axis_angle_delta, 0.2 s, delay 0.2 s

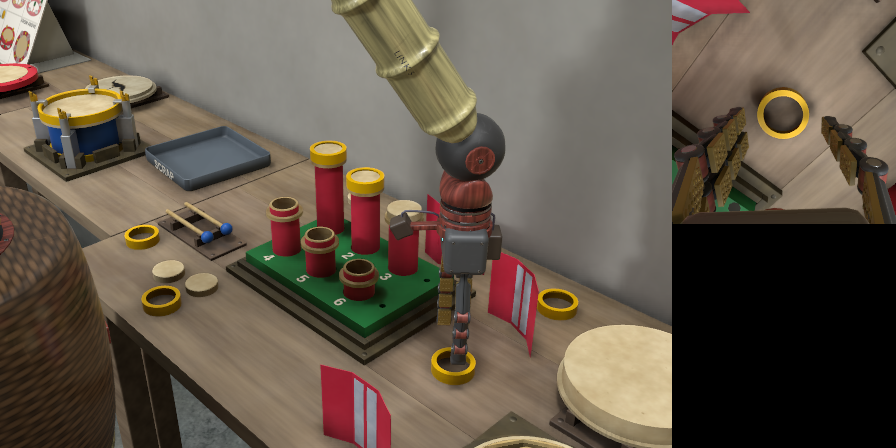R 609 -260 69, -1 1 -100, -60 -80 0, 75. Base. Camera 12 -890 732, 47 73 -50, 83 -55 -2

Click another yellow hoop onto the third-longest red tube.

position: 0.0 0.0 -1.5; rotation: -0.89 -0.46 0.04 0.5
base: 0.0 0.0 0.0
